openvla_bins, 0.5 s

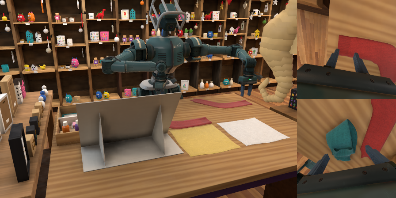R 72 9 1429, 0 94 34, -24 33 -92, 110. L 646 -32 1576, 0 94 33, -96 10 -27, 43. Base. Camera 560, -1 -94 -33

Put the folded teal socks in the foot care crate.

143 137 136 128 128 128 254 128 128 128 128 128 128 101 128 128 128
